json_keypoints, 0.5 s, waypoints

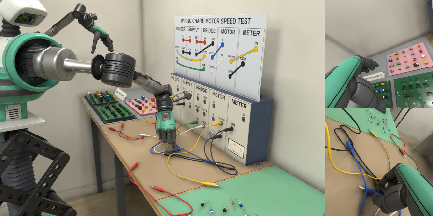R 415 -487 30, 8 -7 -99, -69 -72 0, 0, tips 16 36 123, 16 58 124, 7 43 70, -10 41 62, -22 40 56. L 512 113 353, 0 0 -100, -100 0 0, 96, tips 15 12 123, 21 -106 124, 4 -106 125, -13 -107 122, -28 -104 102. Base. Camera -320 -1164 510, 67 67 -31, 70 -71 -1
{"right": {"points": [405.4, -478.5, 149.2, 422.1, -479.8, 29.9, 408.3, -494.3, 29.8], "thumb": [15.8, 36.1, 122.7], "index": [16.0, 57.6, 124.1], "middle": [6.5, 43.3, 70.0], "ring": [-10.0, 40.8, 61.6], "little": [-21.6, 39.7, 55.7]}, "left": {"points": [511.6, 113.1, 473.3, 453.9, 112.7, 353.2, 569.9, 112.6, 353.5], "thumb": [15.1, 12.0, 123.1], "index": [21.1, -105.7, 124.2], "middle": [4.0, -106.2, 125.3], "ring": [-12.5, -106.9, 121.6], "little": [-28.1, -104.4, 102.2]}, "base": [0.0, 0.0, 0.000]}

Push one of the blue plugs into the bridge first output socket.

{"right": {"points": [403.4, -484.5, 157.9, 420.8, -476.7, 38.7, 410.0, -501.5, 38.5], "thumb": [15.2, 30.4, 123.8], "index": [15.4, 62.4, 125.2], "middle": [6.5, 43.3, 74.0], "ring": [-10.0, 40.0, 65.1], "little": [-21.4, 39.1, 58.9]}, "left": {"points": [511.6, 113.3, 473.2, 453.9, 112.9, 353.0, 569.9, 112.8, 353.3]}, "base": [0.1, 0.1, 0.000]}
